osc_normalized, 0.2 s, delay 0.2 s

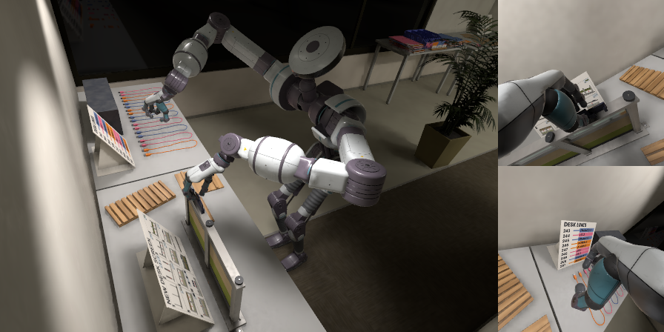R 756 -328 355, 0 0 -100, 61 -79 0, 24, tips 24 27 134, 25 89 135, 9 54 92. L 743 197 317, 9 -4 -100, -100 0 -9, 18, tips 22 -39 154, 34 -77 155, 9 -77 155. Base. Camera 1018 1007 1150, -41 -66 -63, -88 46 8

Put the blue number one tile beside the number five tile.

[0.000, 0.000, 0.000, 0.000, 0.000, 0.000, 0.59, 0.000, 0.000, 0.000, 0.000, 0.000, 0.000, 0.000, 0.000, 0.000, -0.069, -0.174, 0.101, 0.013, 0.016, 0.001, 0.70, 0.000, 0.000, 0.000, 0.000, 0.000, 0.000, 0.000, 0.000, 0.000, 0.000, 0.000, 0.000]
